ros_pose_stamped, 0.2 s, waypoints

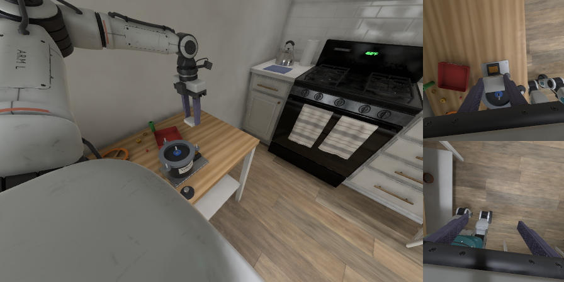R 312 -203 355, 0 0 -100, 0 -100 0, 128. L 431 471 234, 0 1 -100, 1 -100 -1, 50. Base. Head 45 42. Camera 129 59 562, 53 52 -67, 71 -71 0
right_pose: {position: {x: 0.3124, y: -0.2032, z: 0.3553}, orientation: {x: -1.000, y: 0.000, z: 0.000, w: 0.000}}
right_gripper: {position: 0.1280}
left_pose: {position: {x: 0.4309, y: 0.4712, z: 0.2335}, orientation: {x: -1.000, y: -0.006, z: -0.002, w: 0.004}}
left_gripper: {position: 0.0502}
base: {forward: 0.0000, left: 0.0000, turn_left: 0.000}
head: {pan: 0.783, tilt: 0.732}

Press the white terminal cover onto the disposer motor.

right_pose: {position: {x: 0.3123, y: -0.2031, z: 0.3553}, orientation: {x: -1.000, y: 0.000, z: 0.000, w: 0.000}}
left_pose: {position: {x: 0.4380, y: 0.4782, z: 0.1335}, orientation: {x: -1.000, y: -0.003, z: -0.004, w: 0.003}}
left_gripper: {position: 0.0404}
base: {forward: 0.0003, left: 0.0000, turn_left: 0.000}
head: {pan: 0.772, tilt: 0.734}
